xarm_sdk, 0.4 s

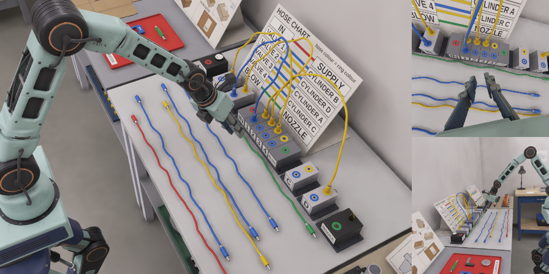R 618 -3 119, 47 -7 -88, 36 -89 26, 24. Base. Camera 149 -757 1121, 29 58 -76, 90 -44 0
arm.set_servo_cartesian([617.7, -2.9, 119.1, 163.5, -23.4, 28.8])
arm.set_gripper_position(150)
base.move(0.0, 0.0, 0.0)

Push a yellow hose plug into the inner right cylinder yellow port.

arm.set_servo_cartesian([600.2, -57.9, 120.4, 160.5, -8.9, 39.6])
